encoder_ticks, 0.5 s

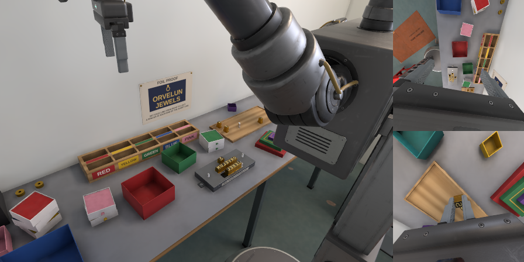R joints 87 59 -120 97 -58 -5 -109, 450 -463 89, -1 0 -100, -82 57 1, 17. L joints 158 40 -144 104 -79 45 -151, 447 401 527, 0 0 -100, 96 -27 0, 110. Torso joints 843. Base. Camera -70 665 703, 57 -60 -55, -70 -71 4
3035,2719,685,3148,1387,1993,813,17,3840,2498,415,3232,1147,2555,331,110,843,0,0,2048

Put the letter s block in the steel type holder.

2968,2577,766,3343,1330,1868,1633,0,3839,2499,415,3232,1148,2554,331,110,844,0,0,2048
